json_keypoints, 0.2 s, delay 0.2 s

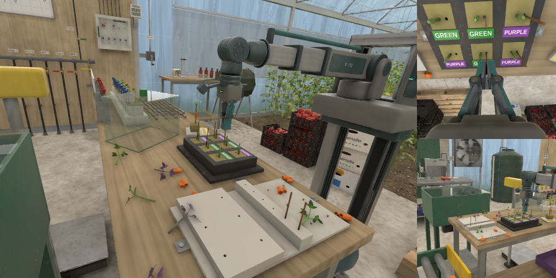R 719 -17 974, -2 0 -100, 0 -100 0, 2. Camera 1099 543 1174, -46 -81 -35, -88 47 7
{"arm": {"points": [720.9, -16.2, 1094.3, 718.8, -5.8, 974.3, 718.8, -27.5, 974.4]}}

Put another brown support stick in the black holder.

{"arm": {"points": [720.7, -16.2, 1082.7, 718.7, -6.6, 962.7, 718.7, -26.6, 962.7]}}
